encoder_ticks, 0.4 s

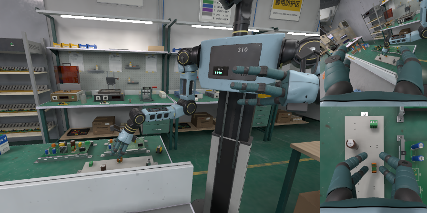R joints -7 -3 22 100 -10 -64 110, 428 -419 72, 38 -33 -87, -64 -76 0, 24, tips 19 -21 132, 19 20 132, -19 21 131, -19 -21 131. L joints 8 49 -8 120 128 -61 0, 404 101 453, 6 -100 -7, -90 -2 -43, 112, tips 19 66 131, 19 -66 131, -19 -66 131, -19 66 131. Torso joints 867. Base. Camera 826 175 500, -76 -60 -25, -62 78 2
1963,2011,2301,3188,1932,1325,3297,24,19,-21,132,19,20,132,-19,21,131,-19,-21,131,2139,2610,1954,3410,3502,1351,2048,112,19,66,131,19,-66,131,-19,-66,131,-19,66,131,867,0,0,2048

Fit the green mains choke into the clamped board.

1966,2011,2302,3161,1930,1350,3301,21,19,-19,131,19,18,131,-19,19,131,-19,-19,131,2140,2610,1954,3410,3501,1351,2048,112,19,66,131,19,-66,131,-19,-66,131,-19,66,131,867,0,0,2048
